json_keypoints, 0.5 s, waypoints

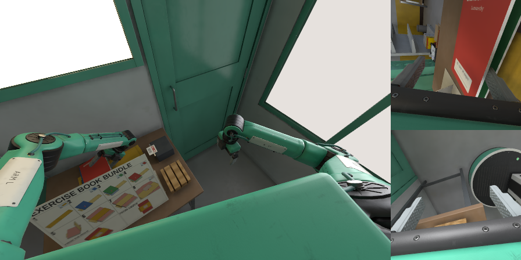R 430 -254 179, 0 0 -100, -98 -17 0, 110. L 575 402 82, -37 81 -46, 19 -42 -89, 100. Base. Head -15 50. Camera 130 -20 788, 61 -16 -77, -25 -97 0
{"right": {"points": [430.3, -254.1, 299.1, 493.8, -243.1, 178.8, 365.7, -265.6, 179.4]}, "left": {"points": [619.6, 305.5, 136.9, 586.2, 377.4, 28.7, 563.6, 427.4, 135.2]}, "base": [0.0, 0.0, 0.000], "head": [-0.253, 0.881]}

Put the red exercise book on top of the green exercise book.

{"right": {"points": [430.6, -253.3, 299.2, 493.7, -242.7, 178.7, 365.6, -265.1, 179.8]}, "left": {"points": [620.4, 303.8, 135.6, 587.3, 374.9, 25.2, 564.0, 427.0, 137.4]}}
